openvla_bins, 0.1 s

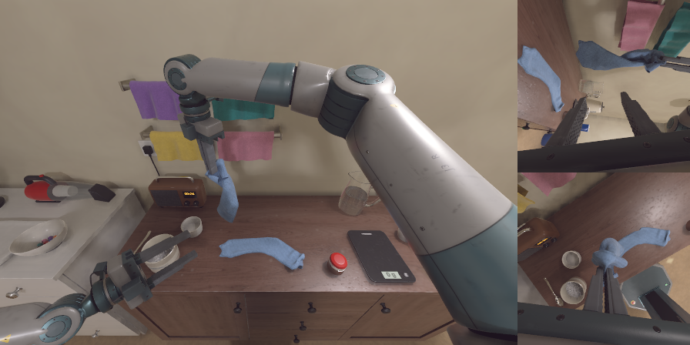R -147 -12 539, 3 76 64, 77 40 -50, 4. L -201 210 496, 75 -33 57, -12 -92 -37, 64. Base. Head 0 35. Camera 803, 0 -82 -58

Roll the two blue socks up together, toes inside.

128 130 128 130 116 119 9 128 128 128 128 128 128 128 128 128 128 128 128
